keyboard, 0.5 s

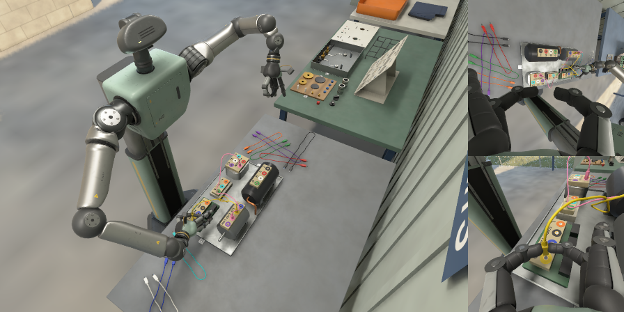R -225 1176 691, 15 39 91, 99 -4 -15, 4, tips 0 -13 128, 23 85 143, 0 9 130, -23 78 145. L 130 833 1074, -9 83 -56, -53 -52 -68, 22, tips 0 21 129, 23 -103 129, 0 -19 130, -23 -100 132. Base. Camera 1247, -3 75 66, 100 4 0

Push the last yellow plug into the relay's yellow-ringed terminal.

R> f13 x4
